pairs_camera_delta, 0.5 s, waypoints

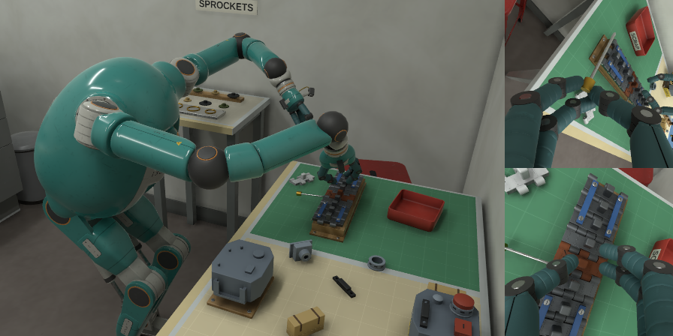R 240 28 1254, 24 52 82, 96 -26 -11, 22, tips 0 -20 145, 12 19 146, -12 19 146. L 185 -116 1463, 47 87 -13, 17 -24 -96, 0, tips 0 8 145, 12 -13 146, -12 2 144. Base. Camera 675, 2 -89 -45

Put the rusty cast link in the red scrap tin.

R: position x=-2 y=+26 z=+13 rotation rx=-0.5 ry=-0.4 rz=-1.0 grip=-1 thumb thumb_x=+0 thumb_y=+0 thumb_z=+0 index index_x=+0 index_y=+0 index_z=+0 middle middle_x=+0 middle_y=+0 middle_z=+0 | L: position x=+0 y=+0 z=+0 thumb thumb_x=+0 thumb_y=-10 thumb_z=-5 index index_x=+0 index_y=+15 index_z=-7 middle middle_x=+0 middle_y=+5 middle_z=-2
